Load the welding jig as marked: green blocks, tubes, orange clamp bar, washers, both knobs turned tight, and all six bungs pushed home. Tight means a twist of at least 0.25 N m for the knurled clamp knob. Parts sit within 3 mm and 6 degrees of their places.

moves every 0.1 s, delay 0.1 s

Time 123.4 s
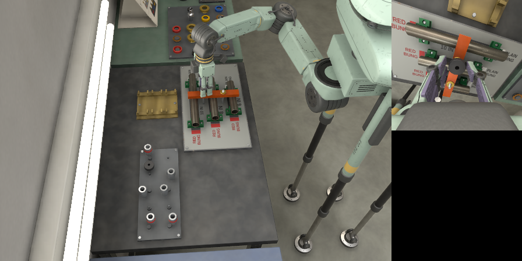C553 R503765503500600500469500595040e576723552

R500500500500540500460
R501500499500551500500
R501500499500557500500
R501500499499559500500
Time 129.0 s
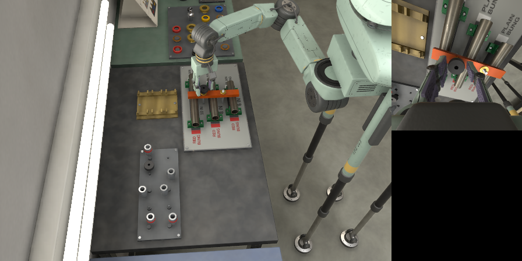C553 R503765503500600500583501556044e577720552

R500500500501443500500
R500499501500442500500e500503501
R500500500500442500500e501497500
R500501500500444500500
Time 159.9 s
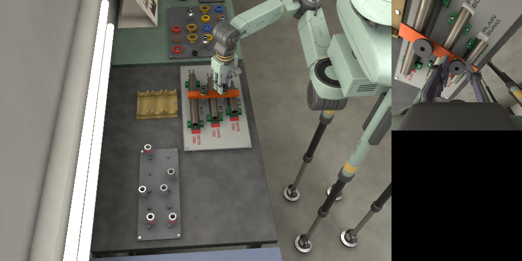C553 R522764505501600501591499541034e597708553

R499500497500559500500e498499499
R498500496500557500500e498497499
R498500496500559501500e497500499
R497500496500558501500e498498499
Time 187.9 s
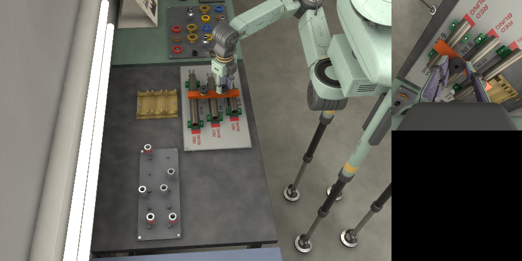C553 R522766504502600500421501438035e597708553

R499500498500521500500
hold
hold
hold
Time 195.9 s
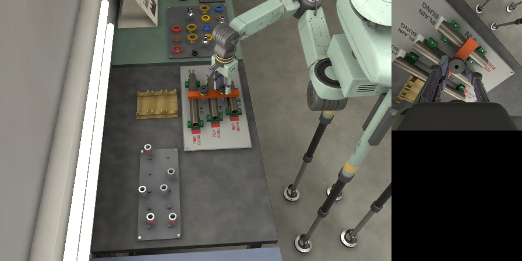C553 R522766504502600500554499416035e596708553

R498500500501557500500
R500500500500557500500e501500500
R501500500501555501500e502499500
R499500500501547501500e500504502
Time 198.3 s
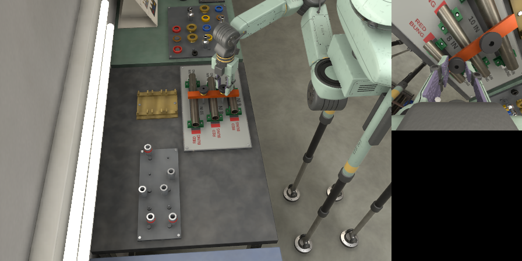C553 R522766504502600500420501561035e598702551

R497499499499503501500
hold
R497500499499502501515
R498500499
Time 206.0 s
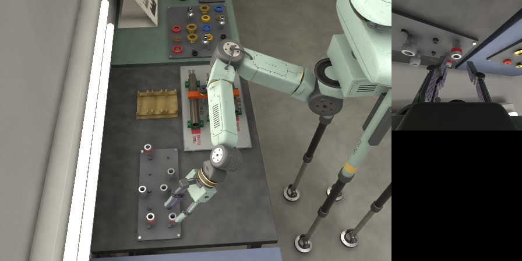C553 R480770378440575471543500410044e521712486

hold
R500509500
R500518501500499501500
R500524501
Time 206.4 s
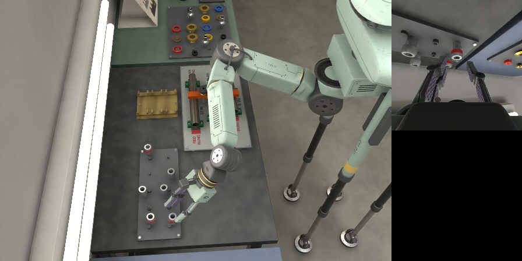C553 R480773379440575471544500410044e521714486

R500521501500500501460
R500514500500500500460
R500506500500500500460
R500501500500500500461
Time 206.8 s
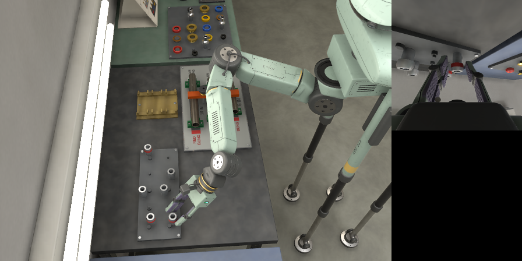C553 R480779379440574471544500410031e520717486

hold
hold
hold
hold
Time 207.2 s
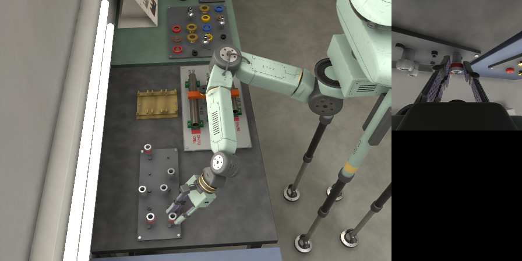C553 R480779379440574471544500410027e520717486

R500495501
R500489502502499500500
R501482508506497499500
R503479515511496498500
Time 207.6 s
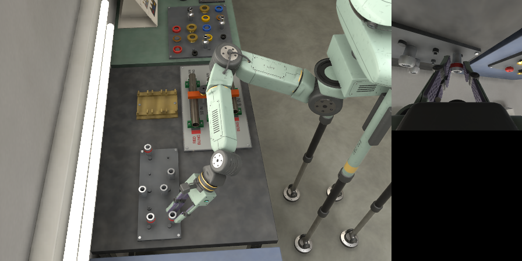C553 R480776380441576472546503411027e521714486

R504481521515495497500e507480503
R505485525518494496500e504491504
R506489528519493495500e503495505
R506491529519492495500e501500505
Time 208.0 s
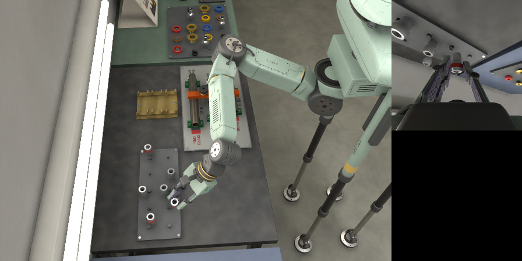C553 R482769390447583486554521418027e523709488

R506490529518492494500e501501505
R506492530518492493500e502497503
R506491530518492493500e502496502
R506491529518492494500e500501502
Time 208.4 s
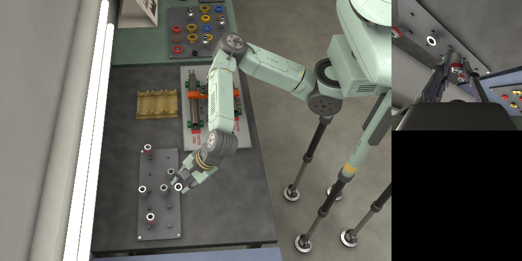C553 R485765402455589502565535432027e524708490

R506492529518492493500e500501501
R506495530518492492500
R506499530518492491500
R506504530517492491500
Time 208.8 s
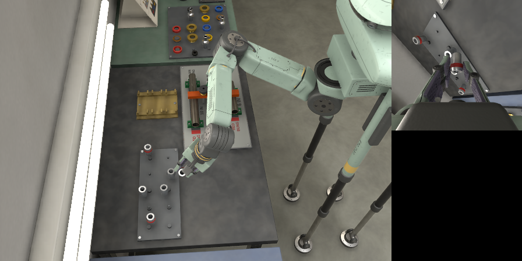C553 R487763412462591517575541448027e524708491

R505508529516492491500
R505509529516492490500e503493501
R506510529516492489500e503492500
R506510528516492489500
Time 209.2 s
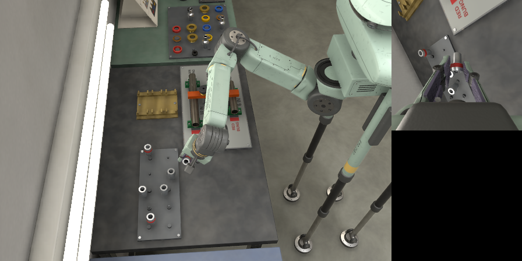C553 R490767426473589536587539469027e526704492

R507511529515492489500
R506510528515492489500
R506510528514493488500
R506510528514493487500
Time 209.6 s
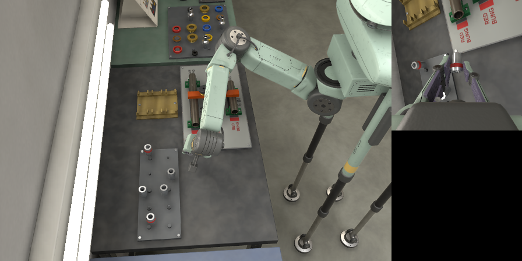C553 R492771438482583552595529487027e525705492

R506510529514493487500
R506509529514493487500
R506509528514493486500e501495496
R506509527513494486500e502492494
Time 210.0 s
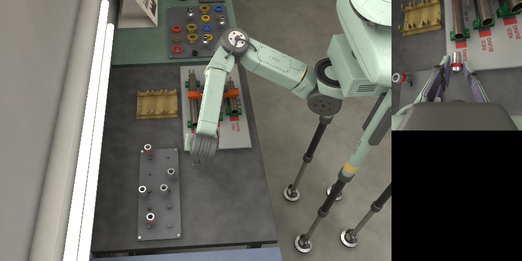C553 R495775450491574567599511501027e525705492

R505507520510496489500e501495496
R503505514507497493500
R501502507
R501500502501499499500
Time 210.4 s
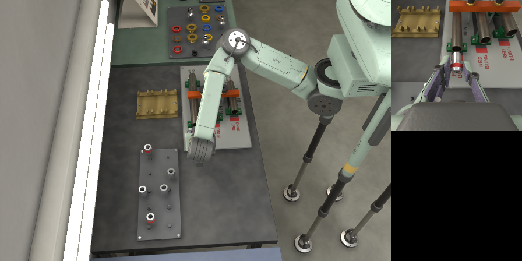C553 R496778456496567574600500506027e525704491

hold
R500500500
hold
R499500505500501500500
R499499511
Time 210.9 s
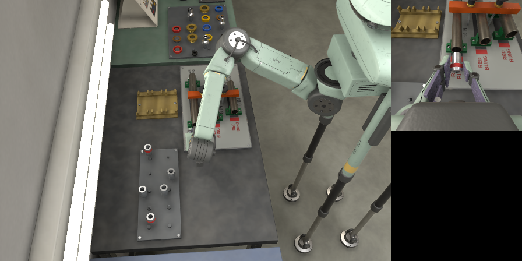C553 R496778456496567574600499507027e526704492

R499499515
R499499516
R499499517501500500500
R499500517
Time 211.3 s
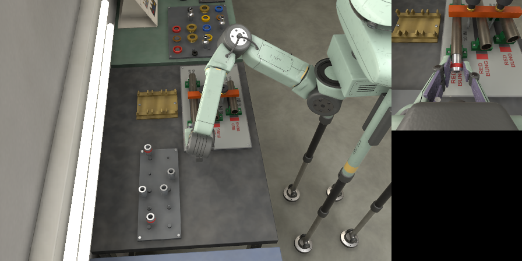C553 R496777462496567574600499506027e528703497

R500500514
R500500510
hold
R500500504
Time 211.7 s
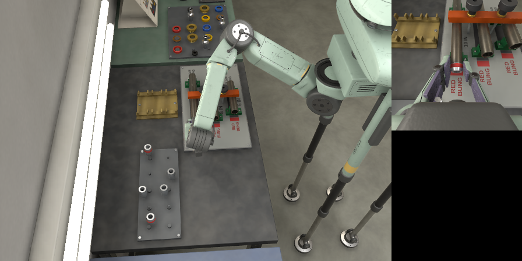C553 R495778466496568574600499506027e529702499

hold
hold
R500500505
R500500506
R500500507
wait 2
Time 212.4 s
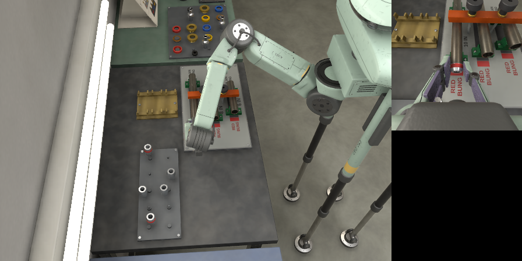C553 R495777467496568573600499506028e529702500

hold
R500500507
R500500508
hold
hold
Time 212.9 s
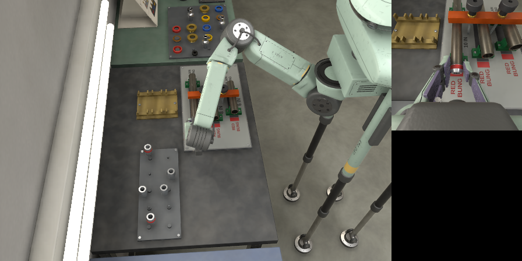C553 R495777467496568573600499506027e530702500

R500500506
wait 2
R500500502
R500500499
R500500498
hold
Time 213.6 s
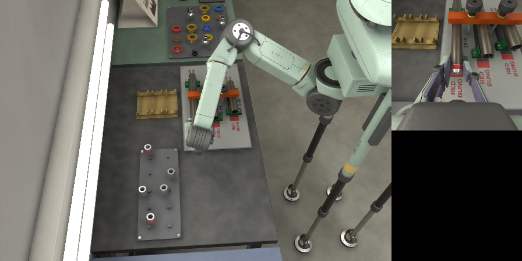C553 R495777467496567574600499506027e529702499

hold
hold
R500500500500500500516
hold
R500500500
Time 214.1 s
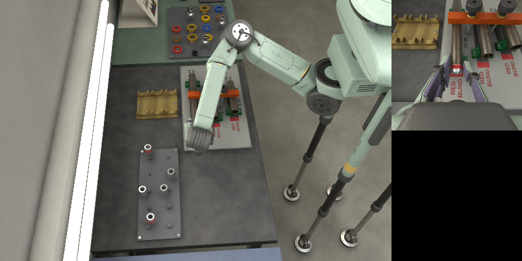C553 R495777467496567574600499506030e529702499

R500499500
R500496496
R500491489
R498485479499499500500
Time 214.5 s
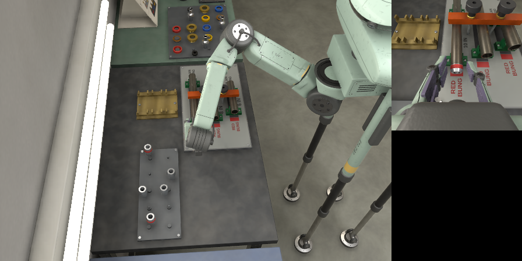C553 R495776465496567574600499506044e529702498

R494481471499498500500
R484484464499496499500
R475489458498494499500
R470493454497492499500
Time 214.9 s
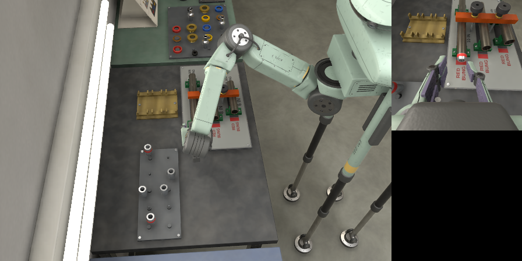C553 R489769451493569572599498511043e526701487

R469494455497492500500
R468496455497492500500
R467497455498491500500
R467498454498491500500
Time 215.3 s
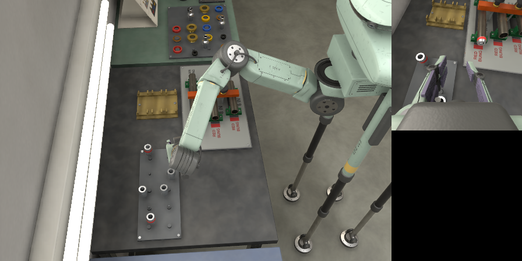C553 R477767432486571569598498522043e522705471

R467499453497491501500
R467500454497491501500
R467501454498490501500
R467503454499490501500
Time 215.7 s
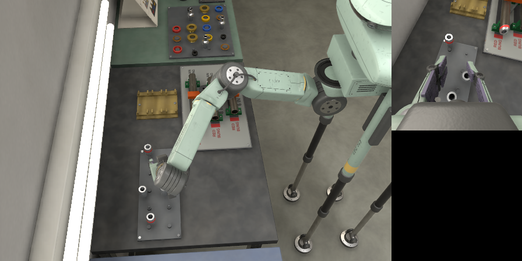C553 R463767413479574564594499533043e521711452

R469506456499491501500
R475508466499492501500
R483508477499494501500
R491506489
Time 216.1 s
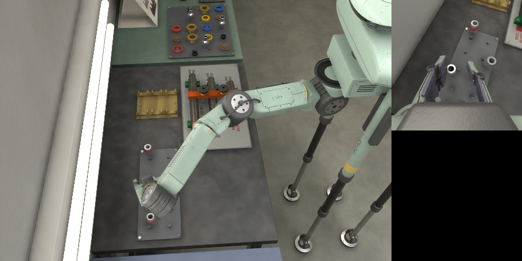C553 R454769399472574561591499542043e525719434

hold
R498501500
hold
hold
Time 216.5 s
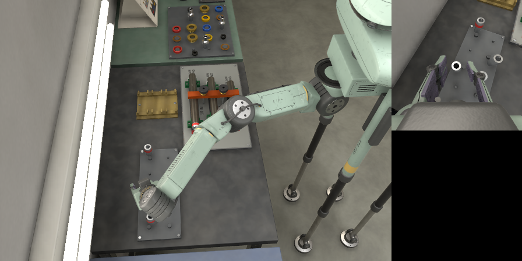C553 R452770398471574560590500543043e525720432

R500509500
R499517500500499501500
R499523500
R499520500500499500460
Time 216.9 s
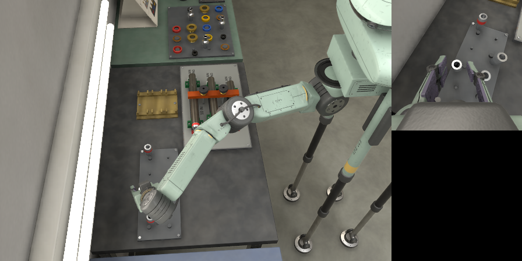C553 R452776398470574560590500544043e524722433

R500514500499500500460
R500506500499500500460
R500501500500500500460
hold
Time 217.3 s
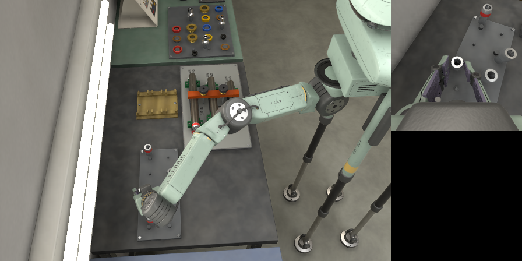C553 R452779398470574560590500544028e524724434

hold
hold
hold
hold
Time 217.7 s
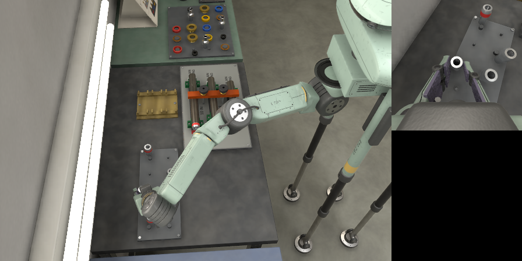C553 R452779398470574560590500544028e524724433

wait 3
R501494501
R501488503499500500500
R503482515495501500500
R507479528491501499500
R510479542488502498500
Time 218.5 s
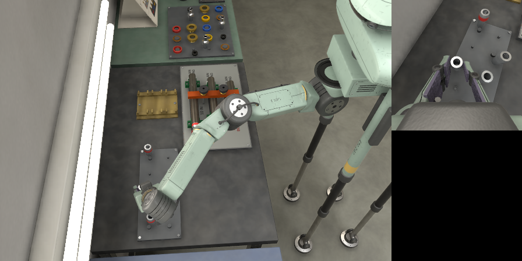C553 R453774401470576557590502544028e522717444

R512480549486502498500
R513482553484503497500
R514482553484503497500
R513484552485503497500
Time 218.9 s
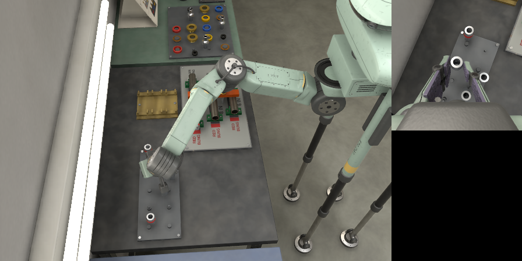C553 R458766421473587541591509541028e522706477

R513486553485503497500
R513490553485503496500e522501571
R514494554484503496500e522518571
R514497555484503496500e526524569
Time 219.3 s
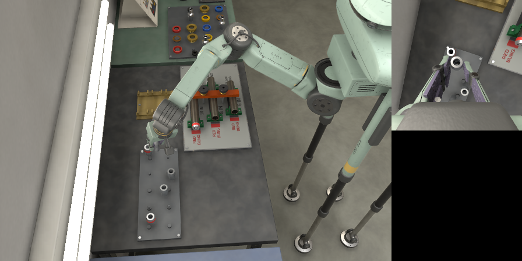C553 R463761442478595522593513535028e531706506

R513499556485503496500e531522562
R513498555486503496500
R513499554485503496500
R513498553485503496500e539515544
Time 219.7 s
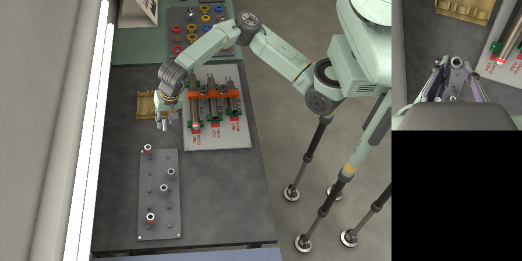C553 R469760465483599502595516528028e544714530

R514499554485503496500e539516539
R514498553486503496500e537517533
R514498555485503496500
R513498554485502495500
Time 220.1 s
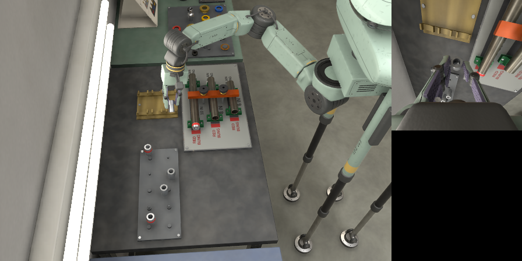C553 R475760487488597481596516521028e560721544

R514499555486502495500
R513499554486502495500
R513500553486503495500
R513503554486503494500
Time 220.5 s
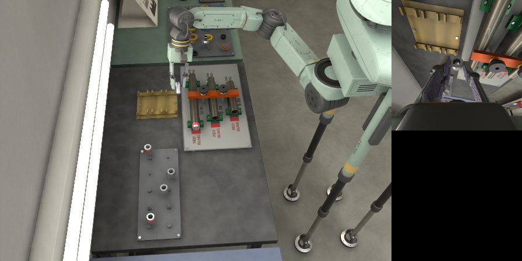C553 R480759509493592461598513515028e570730551

R513506552486502495500
R513507552486502495500
R514508552486502494500e501504501
R513512551486502494500e496495498
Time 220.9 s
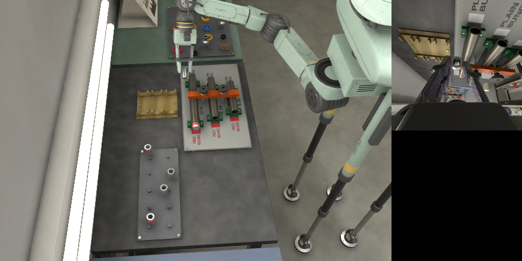C553 R486761531498582443599508509028e573735552

R511517546487502494500e488499495
R509527536488502495500
R507534522490501495500
R505531506494500497500
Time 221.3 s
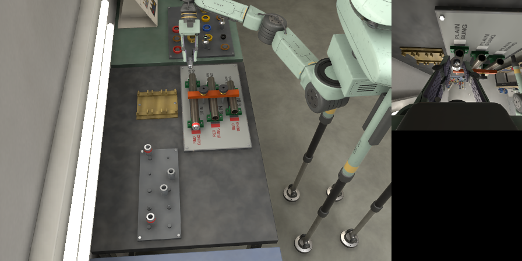C553 R490770548502569428600502505028e567739550

R502521496
R500510495
hold
hold
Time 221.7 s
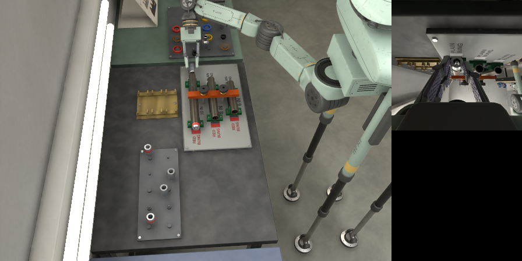C553 R491777548504567426600501505028e568742550

hold
R500499496500500499500
R499500492
R499500488
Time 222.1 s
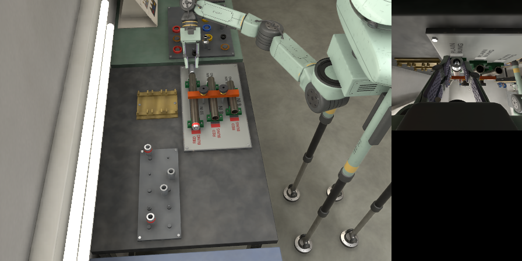C553 R491778547504567426600500505028e568742550

R500500487
R501499487
R501499487499500500500
R501499486
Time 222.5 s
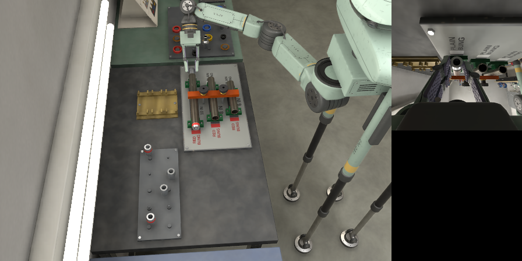C553 R491778542504567426600499505028e571744552

R501499487
R500499489
R500499492
hold
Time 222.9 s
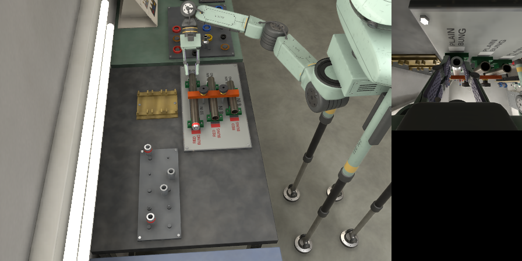C553 R491778538504567426600499505028e573745552

hold
R500499499
R500498501
R500498502
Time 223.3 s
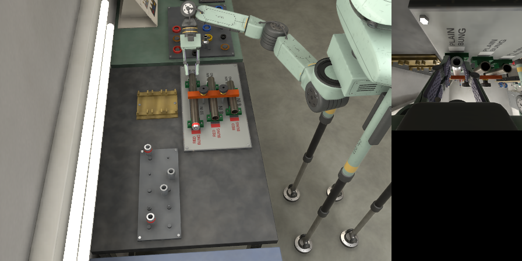C553 R491778538504567426600499505028e573745552

hold
hold
R500499500500500500516
R500499499
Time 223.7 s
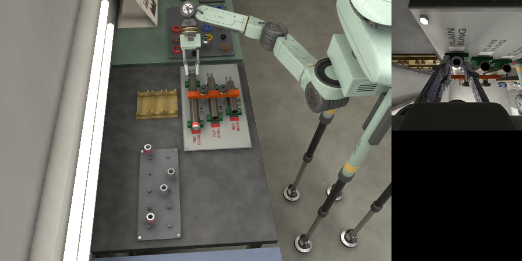C553 R491778538504567426600499505030e573745552

hold
R500500501
R500497505
R499491509
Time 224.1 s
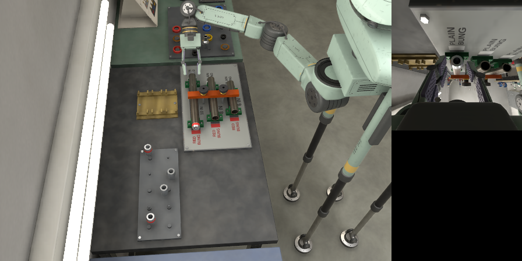C553 R491777539505567426600499505044e573744552

R498482513
R496476511499500500500
R492475494498501500500
R487480474498502500500
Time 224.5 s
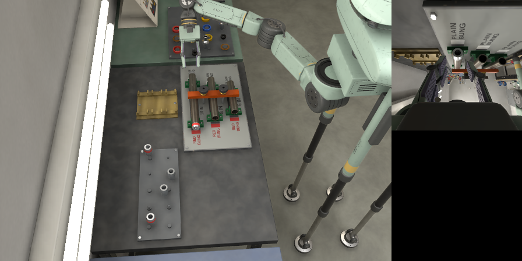C553 R489769541504566425600499505044e569740551

R483487459498502500500e500499500
R481494452497502500500e498503499
R479498449497502501500e496506498
R479499447496502501500e493507496
